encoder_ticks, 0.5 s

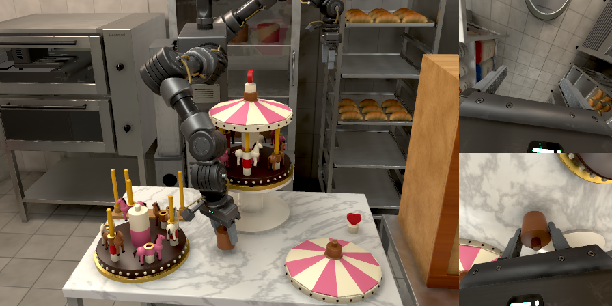R joints 52 113 -103 85 -35 32 26, 121 -743 50, 18 18 -97, -70 71 0, 51. L joints 131 -10 -115 70 -75 48 168, 527 -27 362, 0 0 -100, 0 100 0, 110. Torso joints 825. Base. Camera 137 -1786 755, 0 92 -40, 100 -1 -2
2639,3337,875,3015,1648,2407,2347,51,3534,1934,741,2845,1200,2598,3956,110,825,0,0,2048

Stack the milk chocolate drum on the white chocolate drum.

2532,3461,1114,3064,1484,2491,2317,48,3534,1934,741,2845,1200,2598,3955,110,825,0,0,2048
